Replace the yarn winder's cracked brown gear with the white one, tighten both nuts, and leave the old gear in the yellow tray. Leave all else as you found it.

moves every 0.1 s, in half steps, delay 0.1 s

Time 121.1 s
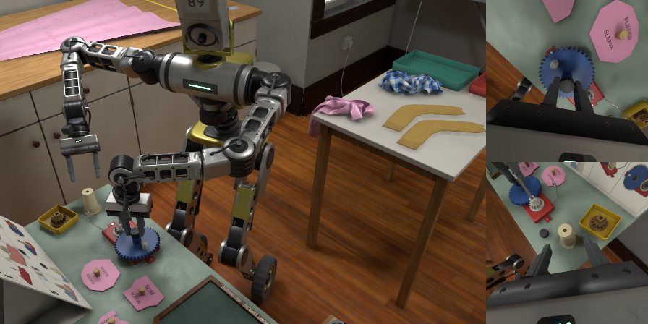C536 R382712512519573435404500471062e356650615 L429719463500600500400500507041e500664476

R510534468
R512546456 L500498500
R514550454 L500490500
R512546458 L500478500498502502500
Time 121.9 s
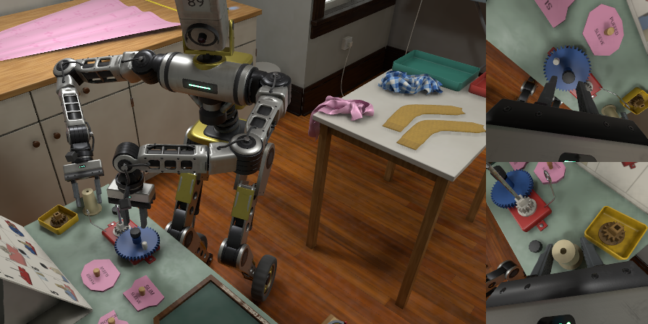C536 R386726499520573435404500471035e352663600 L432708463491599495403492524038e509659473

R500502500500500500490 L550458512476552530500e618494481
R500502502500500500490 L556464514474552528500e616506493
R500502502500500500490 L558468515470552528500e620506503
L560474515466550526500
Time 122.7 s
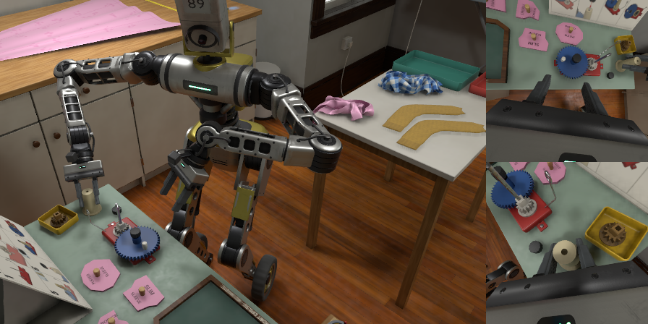C536 R386726499520573435404500471035e352664600 L456694469444579474450493586060e559660477

L540488510478520510500
L526492508490508504500
L512496504
L504500500
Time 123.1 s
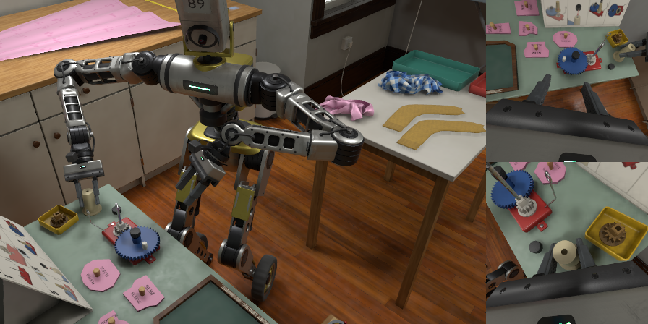C536 R386726499520573435404500471035e352664600 L463692471438573471458500591060e568659483

hold
hold
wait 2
R500490500
R500476498
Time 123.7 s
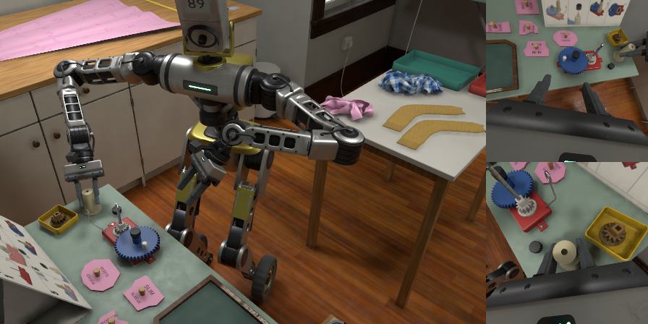C536 R386726500520573435404500471035e352664600 L463692471438573472458500591060e569659483

R510450490
R522432480e496486486
R534422468
R544420460
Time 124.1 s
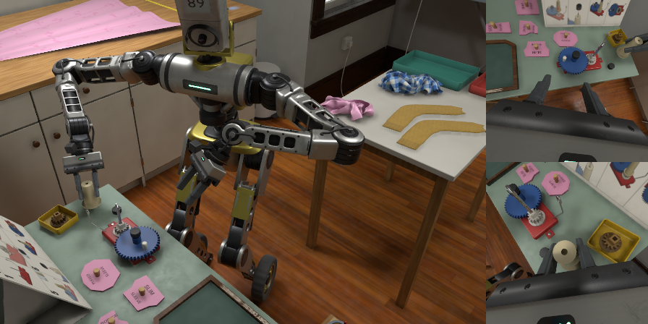C536 R390713495520573435404500471035e351662597 L463692471438573472458500591060e569659483

R552424454
R554426450
R558432447
R562440445
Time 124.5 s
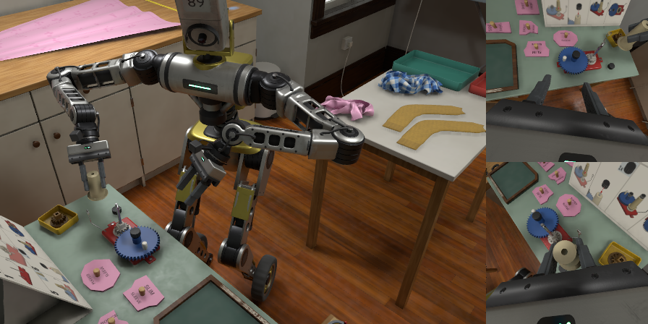C536 R401697485520573435404500471035e351665581 L463692471438573472458500591060e569659483

R562454445
R560468447
R550490454
R536510466
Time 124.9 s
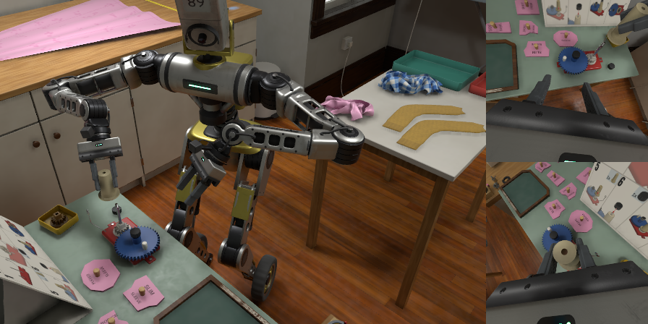C536 R414690474520574435404500471035e356666562 L463692471438573472458500591060e569659483

R518518484e510504478
R506518496
R500510500
hold
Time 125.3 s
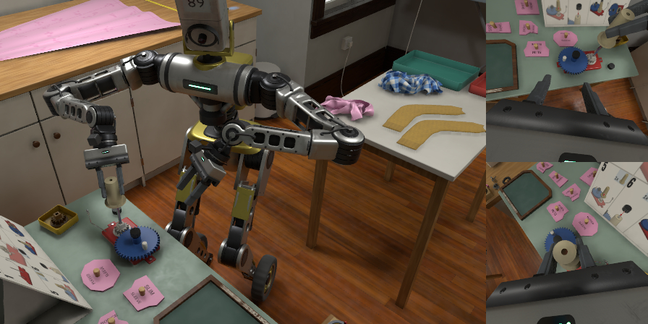C536 R416694472520573435404500471035e357667559 L463692471438573472458500591060e569659483

hold
hold
R500506500
R500514500
R500518502
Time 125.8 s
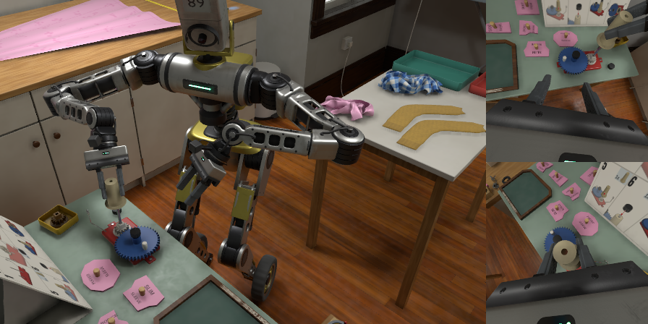C536 R416695472520573435404500471035e357668560 L463692471438573472458500591060e569659483

R500516502
hold
hold
hold
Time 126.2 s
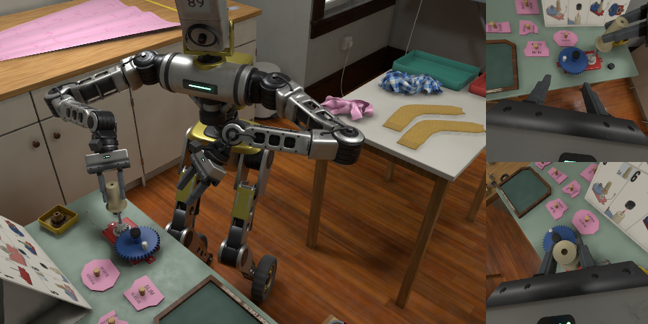C536 R416697472520573435404500471035e357669560 L463692471438573472458500591060e569659483

R500510500
R500524500
R500544500
R498556500
R500558500
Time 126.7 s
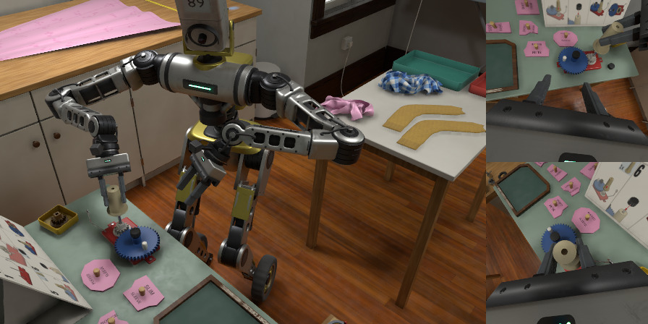C536 R416704472520573435404500471035e358673561 L463692471438573472458500591060e569659483

R500552500
R500542500
R500530500
R500522500
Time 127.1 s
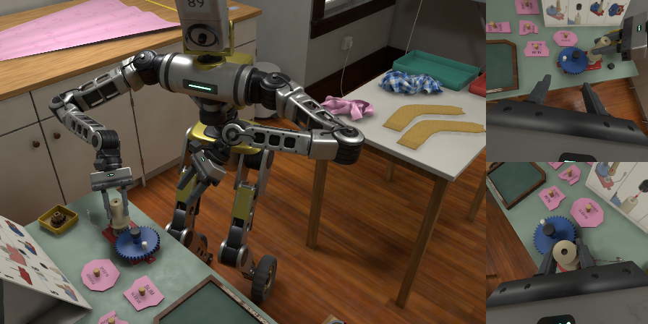C536 R416714472520573435404500471035e359677563 L463692471438573472458500591060e569659483

R500518500
hold
hold
hold
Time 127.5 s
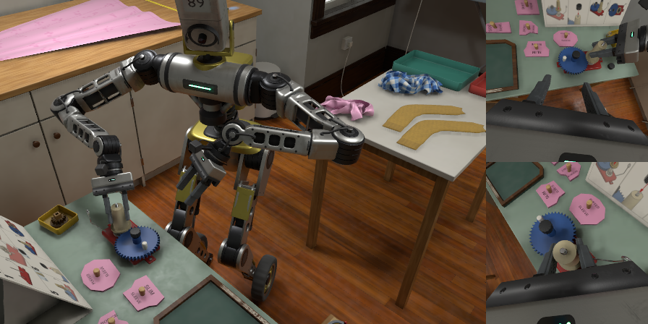C536 R416717472520573435404500471035e359678563 L463692471438573472458500591060e569659483

R500500498500500500519
hold
R500500500
hold
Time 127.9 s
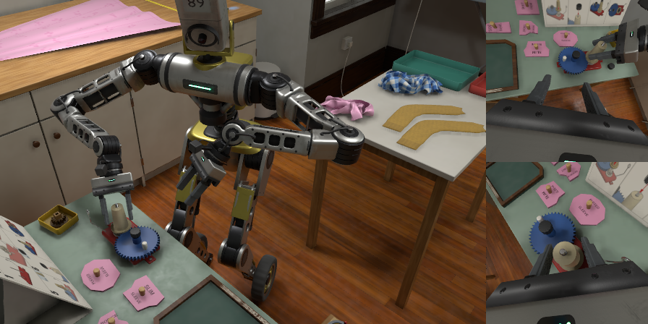C536 R416717472520573435404500471054e359678563 L463692471438573472458500591060e569659483

R498496504
R496488512
R494470522502498504500
R490448534504492508500e482460514
R488428540508480518500e480442508
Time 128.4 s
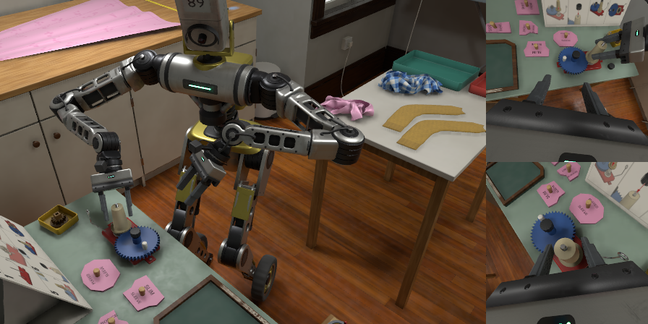C536 R415712475519574436405498470054e357674566 L463692471438573472458500591060e569659483

R486416542514466532500e484434496
R486408542518454540492e492428482
R484406542520448542500
R484414542522448538500
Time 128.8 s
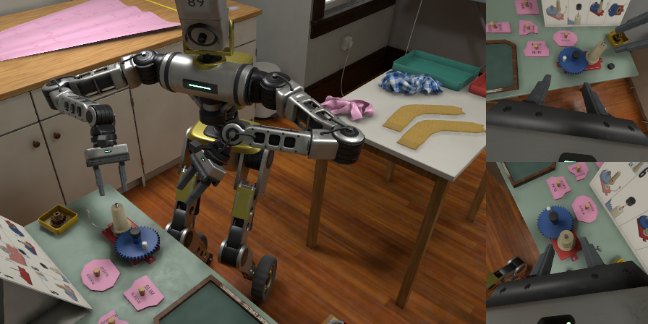C536 R412694484516584448418481445046e354659564 L463692471438573472458500591060e569659483

R484426542520452532500
R484456542518460524500
R482498538516466520500
R484540532516464518500
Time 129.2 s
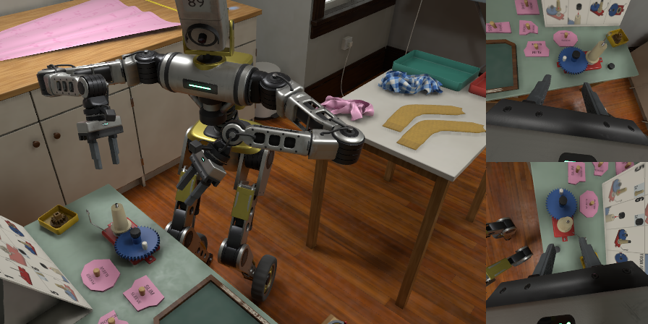C536 R409682493511593464445476420046e354652562 L463692471438573472458500591060e569659483

R488574528520454520500
R490594522524446522500
R492602516526442522500 L500500500
R494600514526444518500
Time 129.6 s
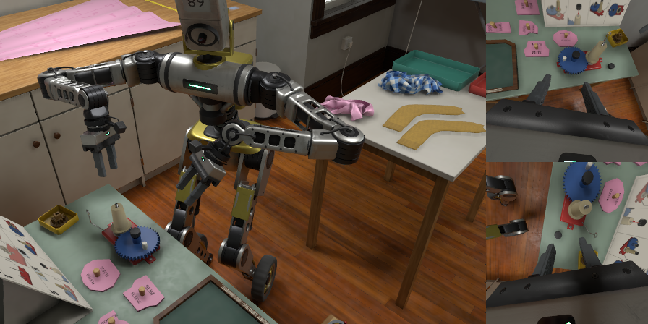C536 R406698499506598482480483403046e355658560 L463692471438573472458500591060e569659483

R498590512524450512500
R498574508518462508500
R498558504510476504500e508514488
R498542500504490502500
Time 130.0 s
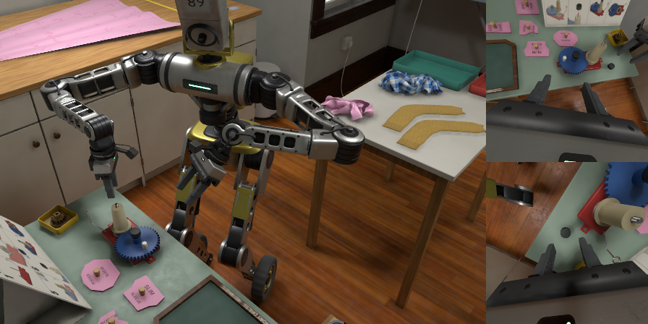C536 R405716501500600499514499401046e358663556 L463692471438573472458500591060e569659483

R500528500
R500516500500498500500
hold
hold
